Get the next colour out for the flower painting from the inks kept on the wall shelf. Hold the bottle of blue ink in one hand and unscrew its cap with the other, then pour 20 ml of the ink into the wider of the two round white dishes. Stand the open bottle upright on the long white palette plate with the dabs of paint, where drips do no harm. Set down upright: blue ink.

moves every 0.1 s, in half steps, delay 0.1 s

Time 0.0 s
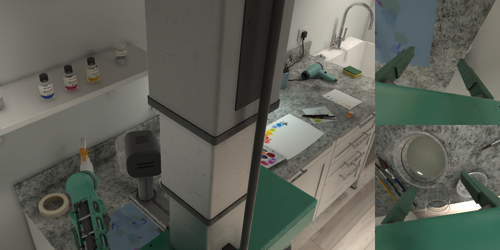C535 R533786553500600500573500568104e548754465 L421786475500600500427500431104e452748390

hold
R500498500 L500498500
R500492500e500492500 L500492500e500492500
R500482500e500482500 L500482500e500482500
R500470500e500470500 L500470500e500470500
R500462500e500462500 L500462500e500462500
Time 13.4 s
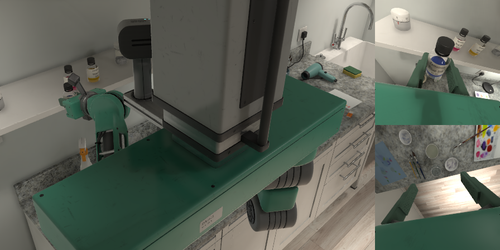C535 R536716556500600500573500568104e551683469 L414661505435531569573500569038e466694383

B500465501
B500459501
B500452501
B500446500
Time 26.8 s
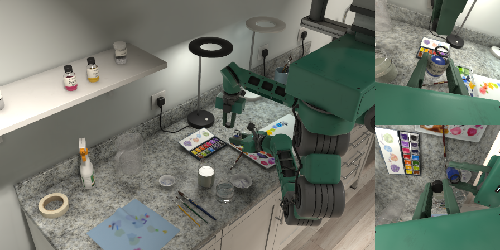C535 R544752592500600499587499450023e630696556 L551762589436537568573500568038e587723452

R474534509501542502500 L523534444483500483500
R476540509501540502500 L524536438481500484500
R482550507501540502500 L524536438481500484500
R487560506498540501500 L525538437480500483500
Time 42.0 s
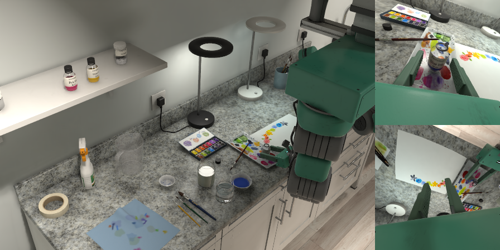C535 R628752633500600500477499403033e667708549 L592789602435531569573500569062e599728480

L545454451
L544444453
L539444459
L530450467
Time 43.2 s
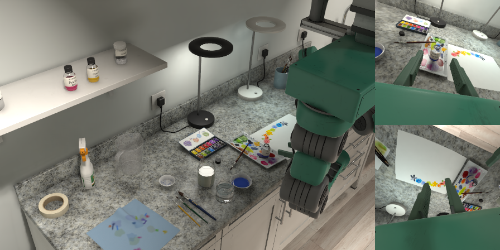C535 R628752633500600500477500403033e667708549 L605774589435531569573500569062e596728469

hold
hold
hold
hold
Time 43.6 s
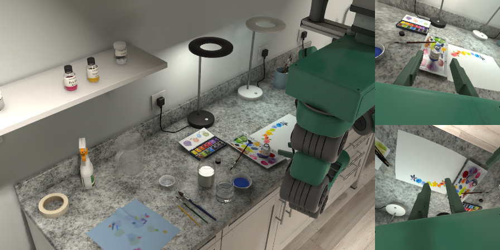C535 R628752633500600500477500403033e667708549 L605774589434531569573500569062e596728469

hold
hold
hold
hold
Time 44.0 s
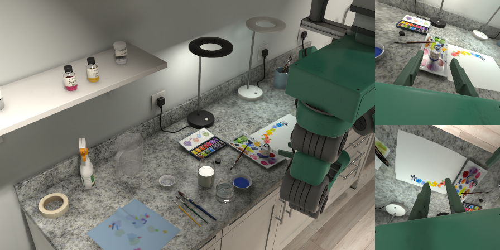C535 R628752633500600500477500403033e667708549 L605774589435531569573500569062e596728469

hold
hold
hold
hold
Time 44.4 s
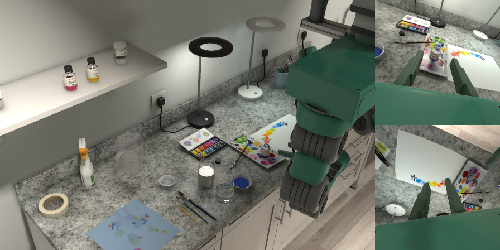C535 R628752633500600500477500403033e667708549 L605774589435531569573500569062e596728469

done
